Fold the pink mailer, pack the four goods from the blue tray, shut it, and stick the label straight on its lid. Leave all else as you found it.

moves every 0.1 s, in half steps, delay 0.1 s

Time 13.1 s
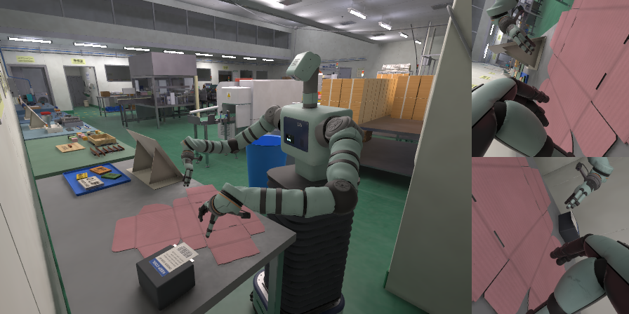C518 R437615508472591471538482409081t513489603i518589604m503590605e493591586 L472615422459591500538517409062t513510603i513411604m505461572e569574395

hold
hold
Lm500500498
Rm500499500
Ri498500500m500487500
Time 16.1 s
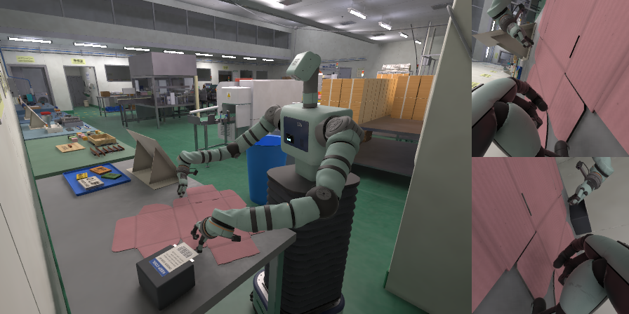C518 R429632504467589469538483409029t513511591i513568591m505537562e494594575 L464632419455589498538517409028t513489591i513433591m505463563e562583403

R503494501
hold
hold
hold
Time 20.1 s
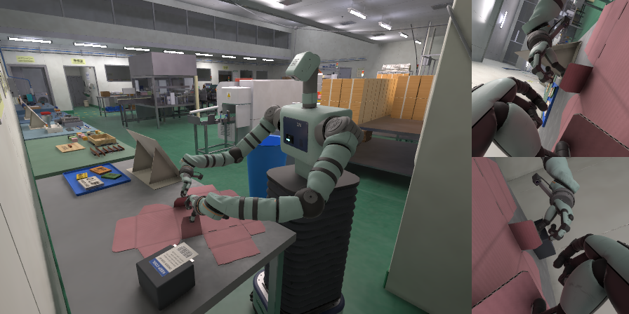C518 R441614482474584452536462415029t513511591i513568591m505537562e496597568 L457614442448584515536538415029t513490591i513433591m505463563e557583407

R511470585531496504500 L567468451474504480500
R519490589532496499500t500501500 L577488454479504476500
R527500588530496496500 L583502460483504476500
R547508579522496490500 L590510479492506477500
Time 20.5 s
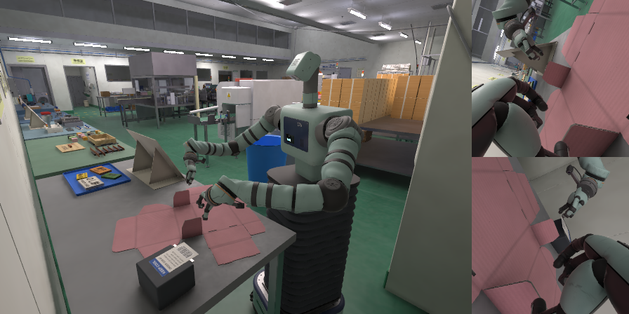C518 R445613499475592470537480409028t513511591i513568591m505537562e494592584 L472613433460592503539520410028t513489591i513433591m505463563e567572395

R567512570513496483500e524506562 L596512500503506478500
R576516564510494480500 L599514509507504478500
R575518561508494480500 L598518512510504480500
R573524557507496478500 L593524516510506480500
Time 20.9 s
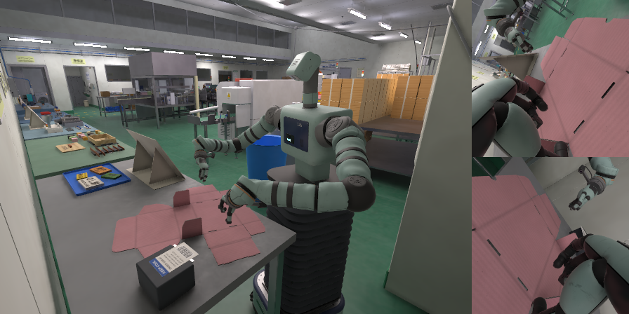C518 R463617515489597477538483409028t513511591i513568591m505537562e500593599 L496617435476597508538517409028t513489591i513433591m505463563e581569389

R573532550507496478500 L587534518510506480500e543496491
R573544544509496478500 L582544522510504480500e537502496
R570552537508496480500 L575552526508504480500e530512500
R558552526505496485500 L559552524505504485500
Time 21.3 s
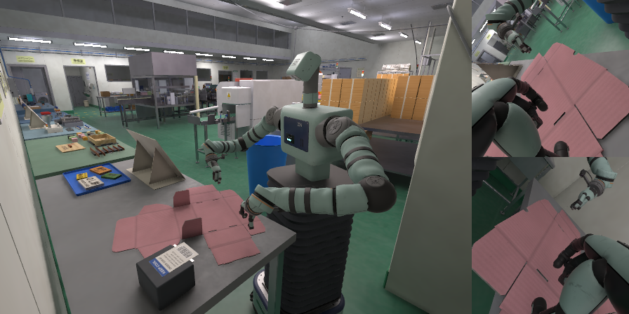C518 R477626524502598482537483409028t513511591i513568591m505537562e509595608 L512626439489598514538517409028t513489591i513433591m505463563e590569388

R543546519503496490500 L542544517503502490500
R523528511502498495500 L523526511
L508508504
hold
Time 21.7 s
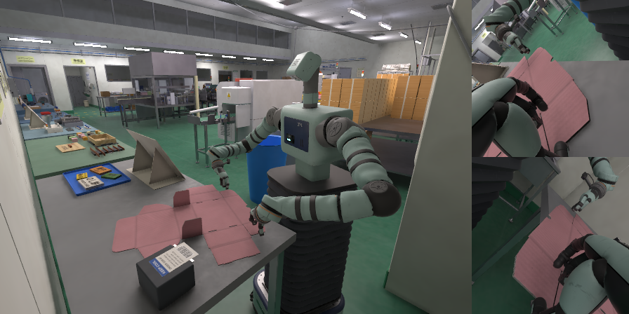C518 R483633526507598484538483409028t513511591i513568591m505537562e513597610 L518633441493599516538517409028t513489591i513433591m505463563e592572388

hold
R502504499 L502508499
R503512497 L502518499
R503514497 L497514510
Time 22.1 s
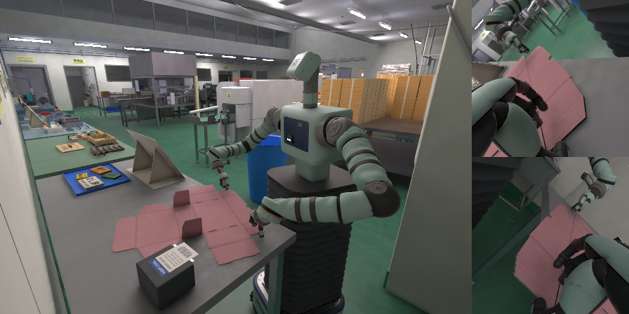C518 R483635525507598484538482409028t513511591i513568591m505537562e513598609 L518636441494599516538517409028t513489591i513433591m505463563e592573389

R501514497 L493504517
R506508492 L495498517
R509500484 L496496514
R509496484 L498486511
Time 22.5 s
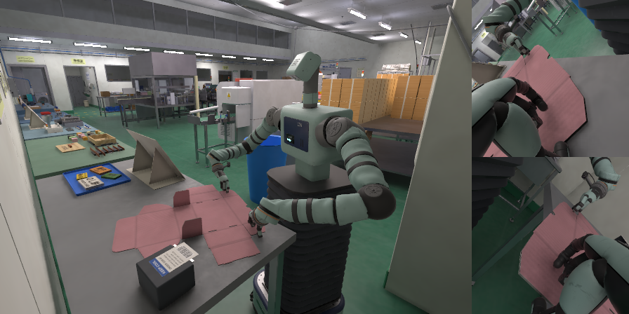C518 R484637523507598484538483409028t513511591i513568591m505537562e514600608 L516636444493599515538517409028t513489591i513433591m505463563e590575390

R506494487 L499476509
R507484489 L498464511
R507472491 L495456517t500498499
R509458488e489492498 L492452526t500496498
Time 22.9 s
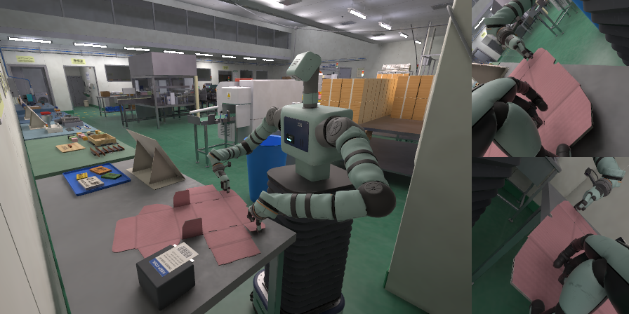C518 R484634521506599484538483409031t514508592i513568591m505537562e512599607 L516629446493599515538516409032t513492592i513433591m505463563e589571389

R510452481e485492493 L487454536503502501500
R515448471t499504498 L483462548504502501500t500495498
R519450459t499505498 L478472559509500501500t500495498
R522462448495500498500 L476492564520500508500t500494498
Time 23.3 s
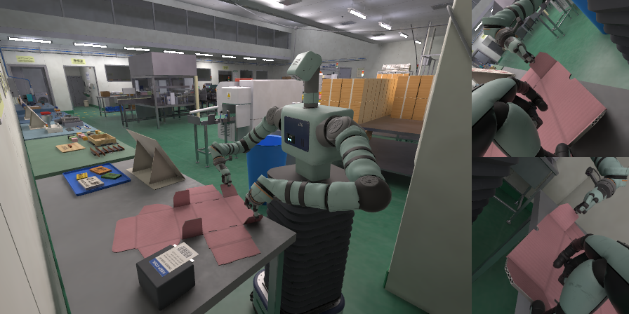C518 R487622516506599485538483409030t513510591i513568591m505537562e507596605 L512619454493598517538518409029t513489590i513433591m505463563e583569389

R525478438490500495500 L474510564532500512500
R528498435474500488500 L476528557540500516500t501501500
R524506436460500482500 L479536550545500518500t502506502
R526514442453500483500e566566460 L484530544538500516500t501504501
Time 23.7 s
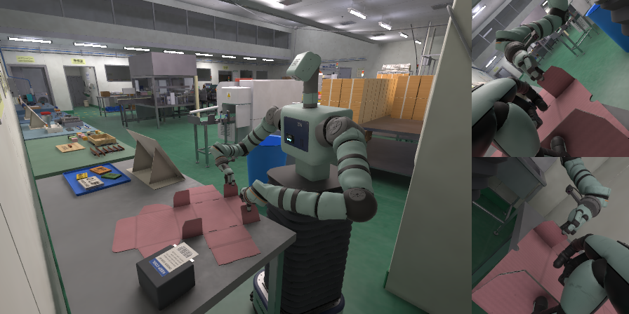C518 R492621502514594468536465414026t513513590i513568591m505537562e510603597 L506622468483589542534545418025t513485589i513433591m505463563e583585396

R528526452455502482500e573564455 L491534539526500512500t500504501
R521540465470502487500t500499500 L495534529513500508500t500504501
R514546474486500496500 L496526518
R507532485t501498500 L497516510
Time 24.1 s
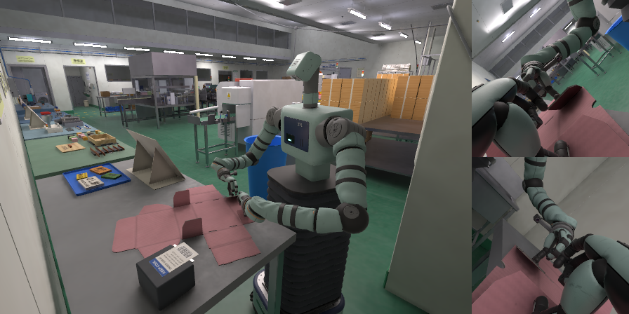C518 R497630492522582447532442425027t512513590i513568591m505537562e522613588 L504630475478582553531557424030t513490591i513433591m505463563e584596404

R504514494 L499506503500498500500
R502504499 L500504500
Rt501498500 L500502500
L503490497499500498500
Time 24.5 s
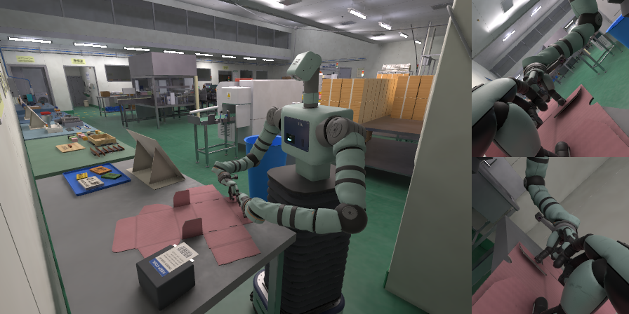C518 R497630491521582447532443424028t512512590i513568591m505537562e522613588 L504630475478583552532556424029t513490591i513433591m505463563e584596405

R501498502 L505474490495500498500
R496468514507500502500 L511448477488500496500t500500499
R489432529515500505500t501498500 L517430464482500491500e493418443
R483420547522500509500 L519430453477502489500t500499500
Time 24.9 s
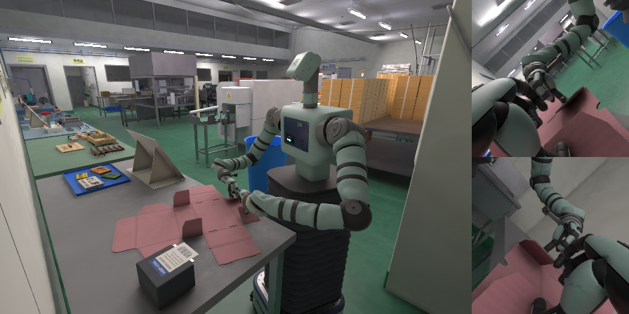C518 R495621496518587455533451419029t514511591i513568591m505537562e517610592 L506619468482589542534546418029t513489591i513433591m505463563e583585396

R478426557527500511500 L522440441473502489500
R465446563529500511500t499500500 L518458430473500489500
R452468568527500511500 L510478420474500488500
R441488568525498510500e468448530 L503494414478502491500
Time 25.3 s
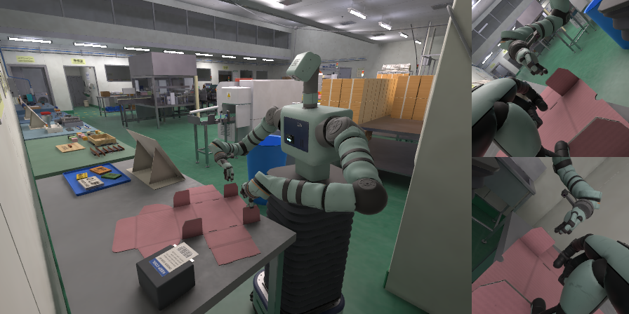C518 R485612511510596474537473411029t513510591i513568591m505537562e505595603 L509612451490597524537526411029t513489591i513433591m505463563e585568388

R434502566522498509500 L500506409482500491500
R429514563515500505500 L495516408487500494500
R425522558508500504500 L489522410
R424526555 L486524414497500499500
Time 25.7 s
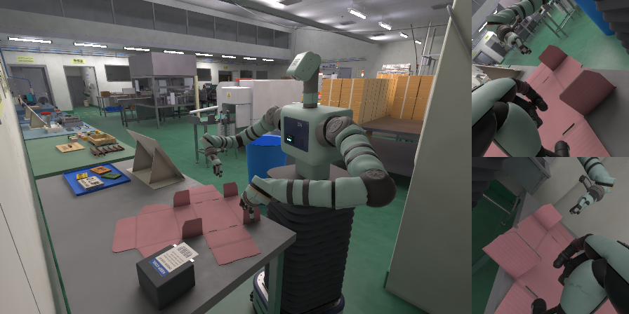C518 R471615523507598483538482409029t513511591i513568591m505537562e501588607 L508615433493598517538518409029t513489591i513433591m505463563e587564387

R423528553 L484528412
R424530550 L483530417
R427536545 L483534423
R444550528 L482548445
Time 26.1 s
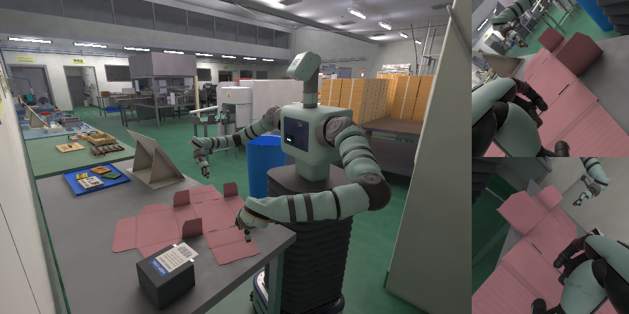C518 R454622534507598483538482409029t513511591i513568591m505537562e498586604 L504623414494598517538518409029t513489591i513433591m505463563e584568388

R462560511 L482558468
R482540502 L489538487
hold
L503498501
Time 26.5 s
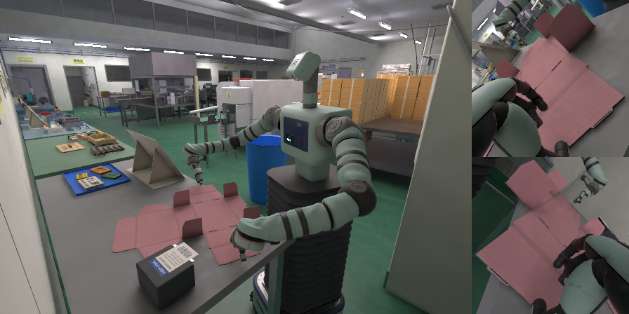C518 R449631536507598483538482409029t513511591i513568591m505537562e497589599 L501631409494598517538518409029t513489591i513433591m505463563e579573391

hold
hold
hold
R500500500 L498498501
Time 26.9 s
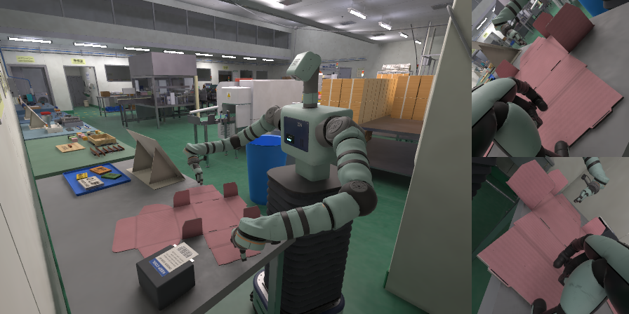C518 R449631536506598484538482409029t513511591i513568591m505537562e497589599 L501631409493598516538518409029t513489591i513433591m505463563e579573391

hold
R503498501
L503498501
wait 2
R502510499 L503508503
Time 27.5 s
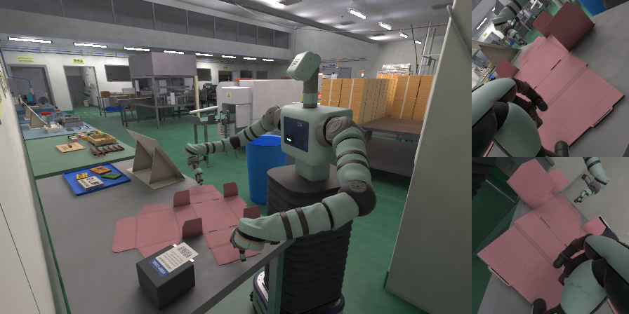C518 R449632536506598484538482409029t513511591i513568591m505537562e497589599 L501632409493598516538517409029t513489591i513433591m505463563e579573391

R504520499 L504520505
R504518499 L502518506
R505512496 L500512506e492502503
R507506491 L498506511
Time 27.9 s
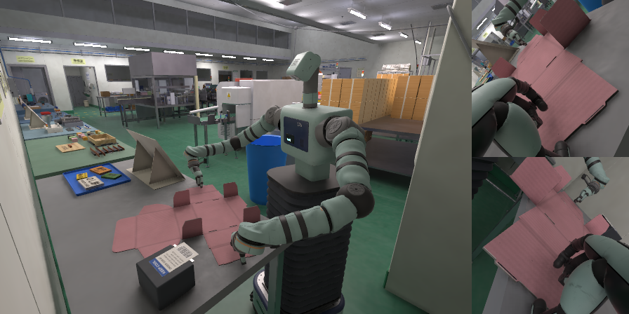C518 R449636535506598484538482409029t513511591i513568591m505537562e498591598 L501636410493598516538518409029t513489591i513433591m505463563e578575392

R508498487 L496498514
R505486490t500501500 L498484511
R504474492 L499472509
R507462491 L497462510
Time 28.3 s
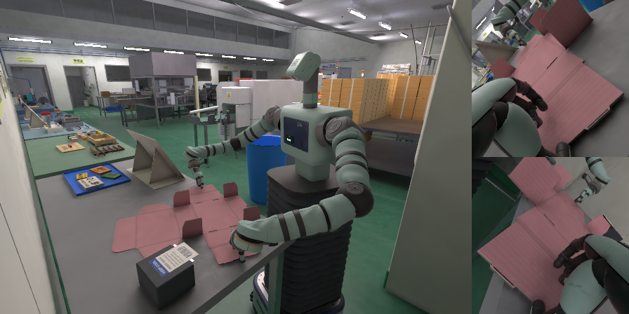C518 R450634533506599484538483409031t513509591i513568591m505537562e497590598 L500633412493599516538517409031t514491591i513433591m505463563e578574391

R508456487 L497456516t499497499
R512452479t500504498 L493452524t499496498
R515448469499500498500 L488450532
R519452457t500505498 L484452544t499495498
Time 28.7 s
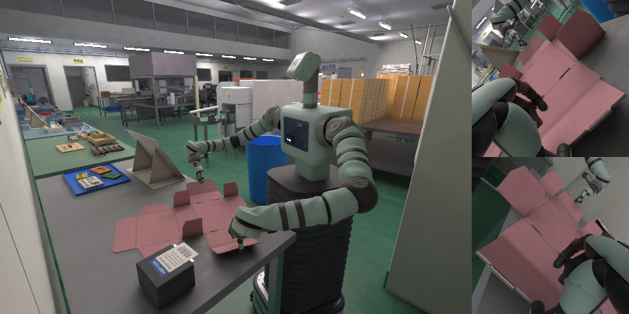C518 R452622528506599484538483409027t513512590i513568591m505537562e495587599 L498622418493599516538517409028t513488590i513433591m505463563e579569390

R522458454t499500500e491498482 L481458547t500499500
R524470449493500498500 L479472554507500502500t500501500
R527486444488500496500 L478486559513500506500
R527500444480500490500t500499500 L480500556520500510500
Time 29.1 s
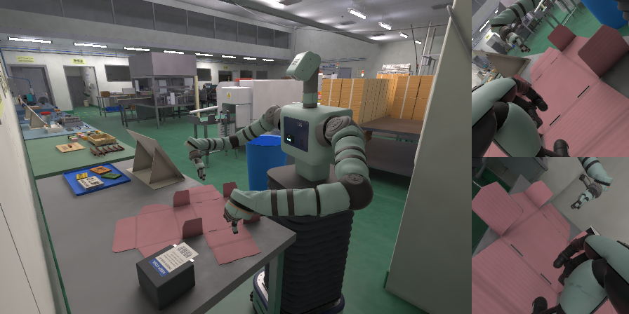C518 R457618517508598480537478410028t513512590i513568591m505537562e495588595 L493618428492598520537522410028t513488590i513433591m505463563e575569391

R523506451475500490500 L481506549523500511500t500501500
R513504472483500493500 L490504531515500507500
R504498494 L499498509
R493492524503500501500 L512492481497500499500
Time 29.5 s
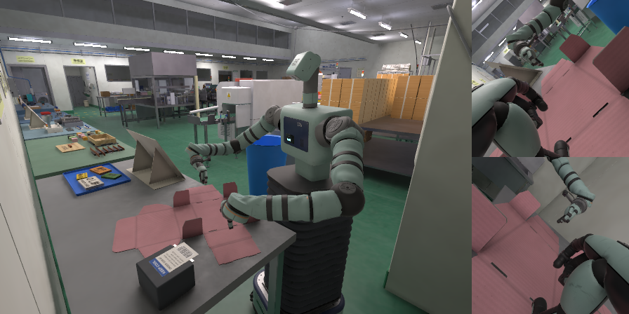C518 R459619510513594469536466413028t513511590i513568591m505537562e497593591 L490619435487594531536534413028t513489590i513433591m505463563e574575394

R483486548506500504500 L523486456495500498500e516476484
R477484561498500501500 L528484441501500502500
R473484569492500496500 L531484432508500504500
R470482572487500494500 L530482430515500505500e523510498
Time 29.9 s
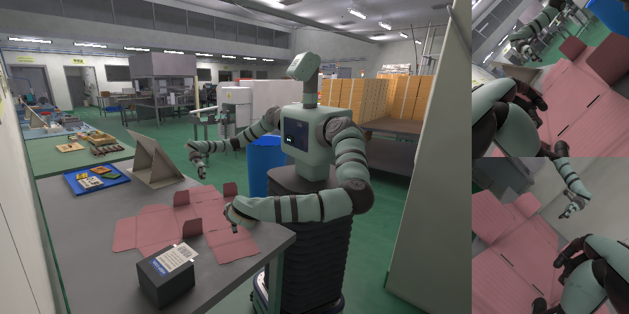C518 R454616522513594468536465413028t513511590i513568591m505537562e496590598 L496616423486594532536535413028t513489590i513433591m505463563e579571390

R473480567485500495500 L528480435515500507500e520520503
R485488541490500497500 L518488462510500503500e510516505
L507496489
L503498501500500500500
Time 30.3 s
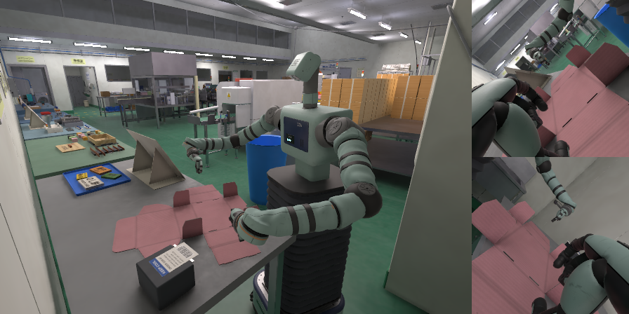C518 R451614531516591461535458416028t513511590i513568591m505537562e497588601 L499614414484591539535542417028t513489590i513433591m505463563e582574391

R502496499
L503496501
hold
hold
hold
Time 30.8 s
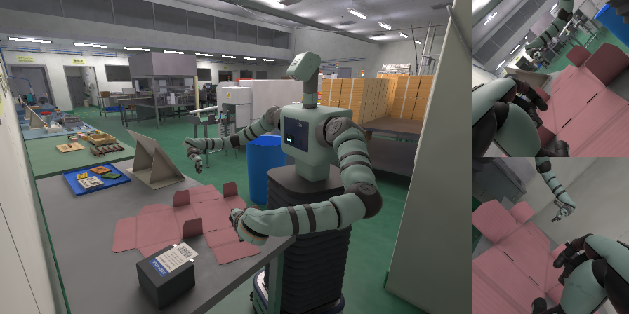C518 R451614531516591461535458416028t513511590i513568591m505537562e497588601 L500614414484591539535542416028t513489590i513433591m505463563e583574391

L503496501
R503496501
hold
L503498501
R503498501
Lt500501501i499498501
Lt501508507i500489504m499497510
Lt501520510i501473504m498477529
Lt500531505i503465499m498445532
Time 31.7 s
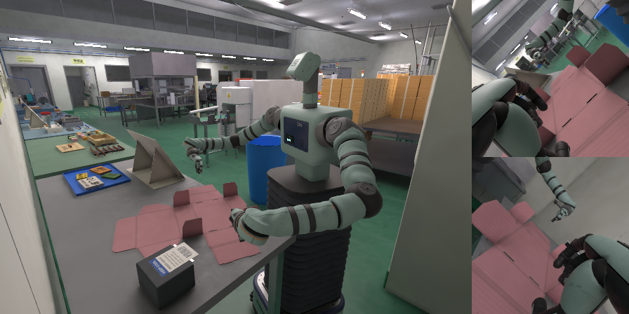C518 R451614531516591461535458416028t513511590i513568591m505537562e497588601 L500614414484591539535542416037t514493595i513426594m505462569e583574391

Lt499534492i505470494m499433517
Li504483494m500450501
hold
Lm500490495
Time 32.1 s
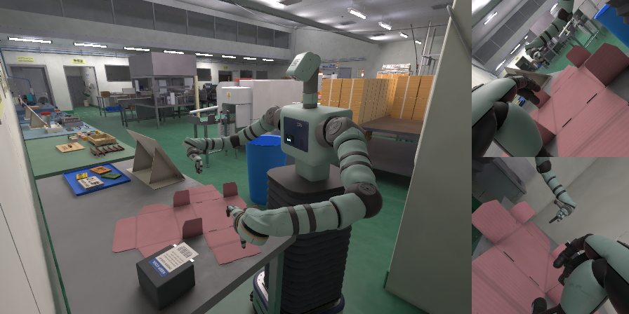C518 R451614531516591461535458416028t513511590i513568591m505537562e497588601 L500614414484591539535542416081t514527594i517391590m503396594e583574391

hold
Rt500499501i500502501m500500501
Rt501492507i500511504m500503510
Rt501480510i502527504m498523530 Lm500499500
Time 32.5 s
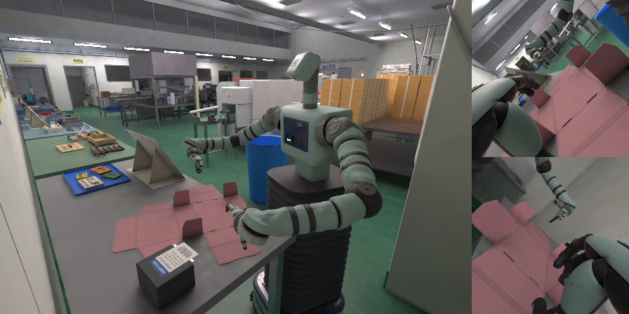C518 R451614531516591461535458416030t513511591i513569592m505537563e497588601 L500614414484591539535542416081t513531589i518390590m503390591e583574391

Rt501469505i504535499m498555532
Rt499465492i505530494m499567517
Rm500550501
hold
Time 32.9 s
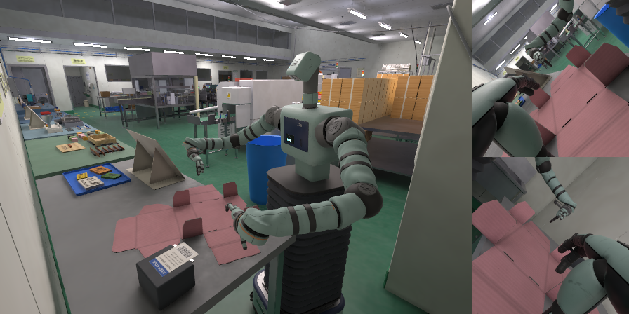C518 R451614531516591461535458416081t514476596i517608591m503600596e497588601 L500614414484591539535542416081t513531589i518390590m503389591e583574391

Rm500510495
hold
Rt500500499 Li500501501m500501501
Lt500496504i499505505m500514505
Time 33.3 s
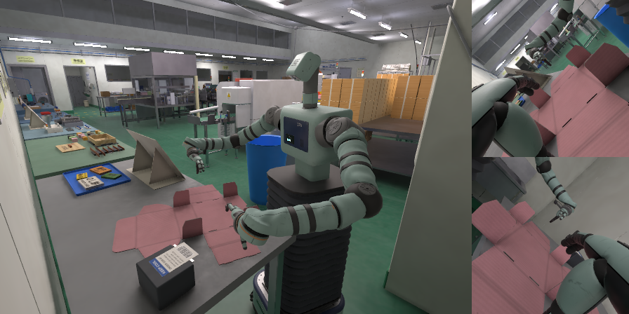C518 R451614531516591461535458416081t513468589i518610590m503610591e497588601 L500614414484591539535542416081t513531589i518390590m503389591e583574391

Lt500490509i497512510m500550502
Lt502485512i496517512m501567481
Lt501484510i496516509m502555468
hold
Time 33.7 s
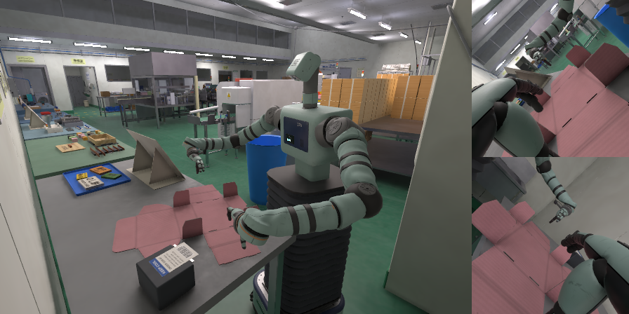C518 R451614531516591461535458416081t513469589i518610590m503610591e497588601 L500614414484591539535542416081t514520599i514403601m504448586e583574391

Lt498493503i499505502
Lm500502495
Lm500501497
Ri500500501m500499501
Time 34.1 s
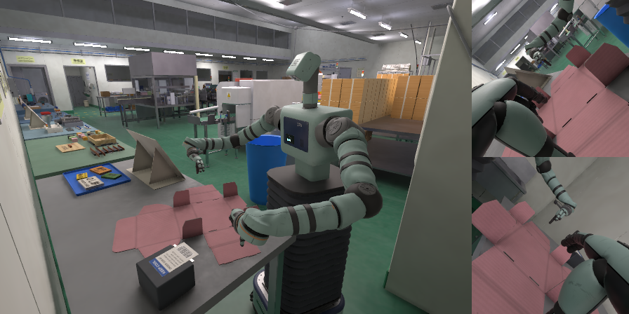C518 R451614531516591461535458416081t513469589i518610590m503610591e497588601 L500614414484591539535542416061t513511603i513411604m505463564e583574391

Rt500504504i498495505m500487505
Rt502510509i496487510m500451502
Rt501516512i496482512m501433482
Rt500516510i497484509m502445468
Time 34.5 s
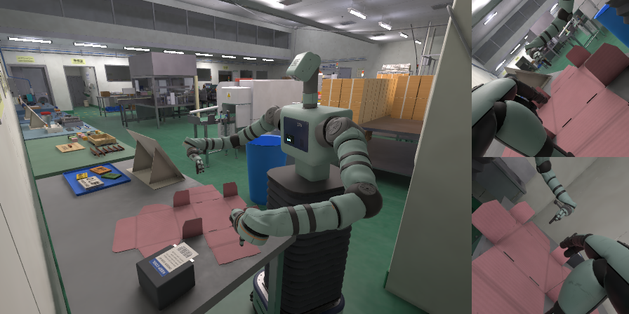C518 R451614531516591461535458416081t514477597i514599599m504564593e497588601 L500614414484591539535542416060t512510603i513411604m505464563e583574391

Rt500512506
hold
Rm501498495
Rt499501500m500499497
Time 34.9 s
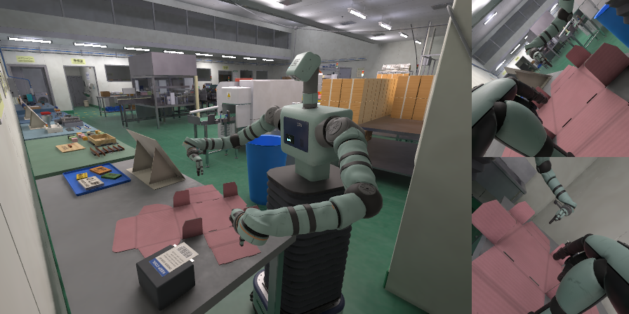C518 R451614531516591461535458416062t514489603i513589603m505537565e497588601 L500614414484591539535542416060t512510603i513411604m505464563e583574391

Rt499500500
hold
hold
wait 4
R500508506504500501500t500509500i500490499 L504508499495500498500t500495501i500505501e496508506
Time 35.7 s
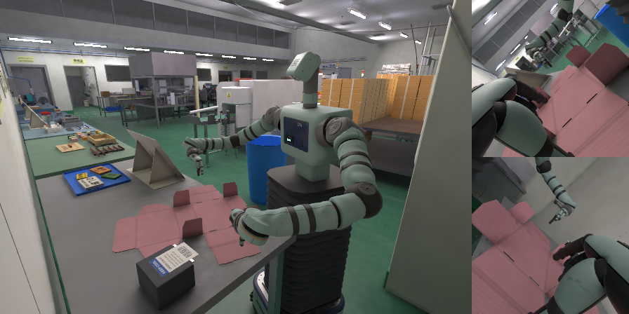C518 R451614531516591461535458416061t513489603i513589603m505537563e497588601 L500614414484591539535542416060t512510603i513411604m505464563e583574391

R497520510510500503500t500513496i500483490 L505520496490500495500t500491500i500510499e497516510
R497524510510500505500t500516489i500483487 L505524496490500495500t500489495i500511495
R497524510510498505500t500513488i500490490 L507526495490500495500t500487488i500512488
R497522510510498505500t500507492i500497496 L506524494488500496500t500489487i500511488
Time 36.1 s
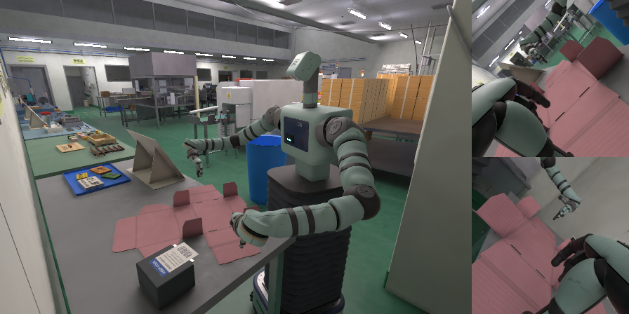C518 R450619534513594468537465414034t513507595i513569592m505537563e497588600 L501619412487594532536535414040t513497600i513425599m505464563e582577392

R497522510510500505500t500504496i500498499 L504524494488500496500t501493493i500503497
R496524508510500505500t500504500i501495498m500500499 L505522496490498497500t500493499i500506499m500500499
R498522507510500505500t500499500i500499500m501500500 L504522499490498497500t500501499i500501498m500500499
R501520504510500503500t500504499i500495499m500500499 L503522501492500496500t500497499i501504499
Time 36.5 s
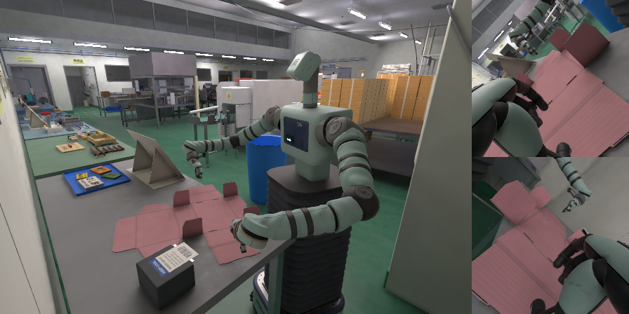C518 R449625535511596474538472412027t513511592i513566591m505537562e497588599 L501625411489596525538528412028t513489593i513432594m505463562e582578392

R503522501508500504500t500500499i500502501m500500501 L503520501492500496500t501488497i502511497m500500498
R502522499508500504500i500502500 L501522502492500496500t500500498i500499499m500500501
R502522499508500504500 L501522502493500498500t500503499m500500501
R503522501508500504500 L503520501493500498500
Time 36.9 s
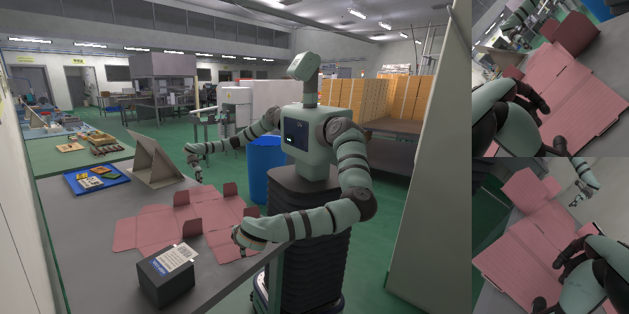C518 R448630536509598480538479410027t513512591i513567591m505537563e497589598 L501630411492598520538522410022t513484591i514437592m505464562e581579393

R503520501506500504500 L503520501492500496500
R502516499 L501516504
R502512499 L501512504
R502508499 L501508502
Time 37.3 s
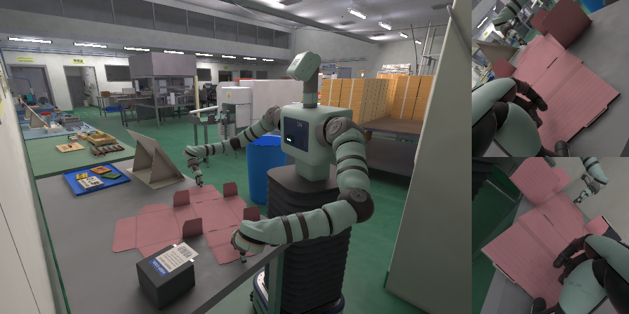C518 R448635535507598484539482410028t513511591i513568591m505537563e497591597 L501635411494598516539517409029t513489591i513432591m505463562e580581394

R503504501 L500504500
R503502501t499500500
L503500501
hold
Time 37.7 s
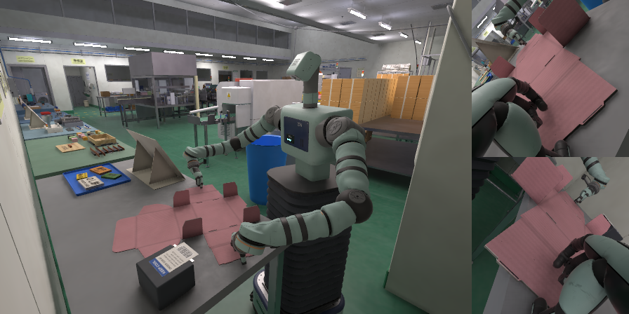C518 R449636535506598484539483409028t512512591i513568591m505537563e497591597 L501636411493599516539517409028t513489591i513432591m505463562e580581395

hold
R503500497t500499500 L501500502
R504498494 L499498504t500501500
R504498494 L498498507
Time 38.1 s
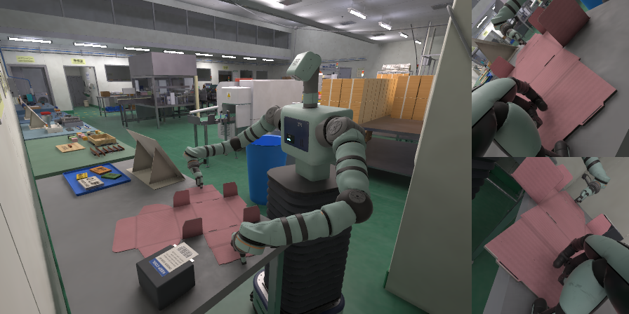C518 R449636535506598484539483409029t512511591i513568591m505537563e497591597 L501636412494599516539517409029t513489591i513432591m505463562e580581395

R504498494 L499498509
R504498494 L499498509
R504498494 L500498506
L499496504
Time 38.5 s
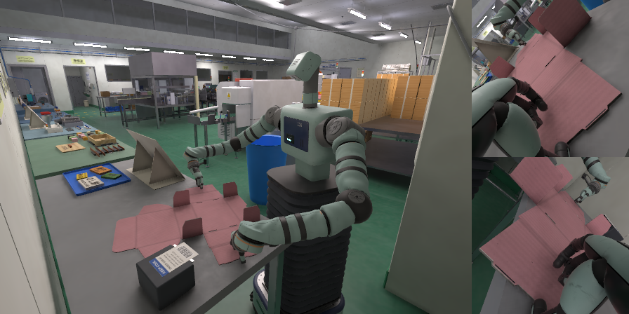C518 R449636534506598484539483409030t512510591i513568591m505537563e497591596 L501636413494599516539517409030t513490591i513432591m505463562e580581395

R503494497t501501499 L499494504t500499499
R505488496 L499488504t500498499
R505478496 L500478506
R506472494 L501470508t499497499
